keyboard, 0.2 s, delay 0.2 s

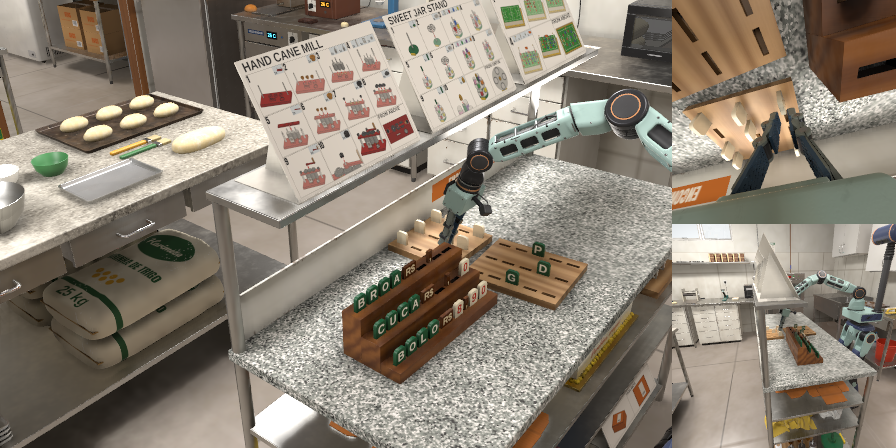R 266 955 1664, -23 95 21, -67 0 -74, 16. Base. Camera 1046, -2 48 88, 100 4 0

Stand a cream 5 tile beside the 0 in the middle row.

> d1 f12 z9
